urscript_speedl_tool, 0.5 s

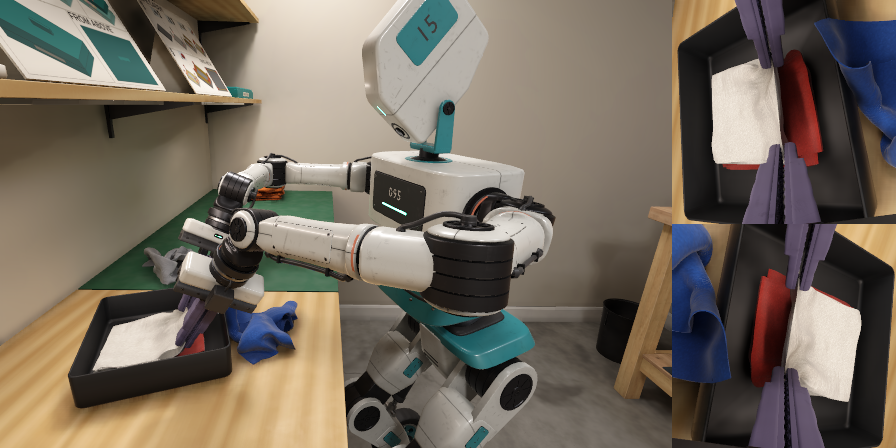R -292 392 660, -33 84 -43, -82 -48 -31, 2. L -252 391 553, -54 83 15, 82 48 32, 3. Base. Camera 443, 1 31 95, 100 -2 0

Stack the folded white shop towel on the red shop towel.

speedl(in_tool([-0.001, -0.032, 0.008, 0.05, -0.01, 0.01]), a=5) # right
rq_move(255) # right
speedl(in_tool([-0.002, 0.031, 0.008, -0.05, 0.00, -0.02]), a=5) # left
rq_move(255) # left
set_base([0.000, 0.000, 0.000])
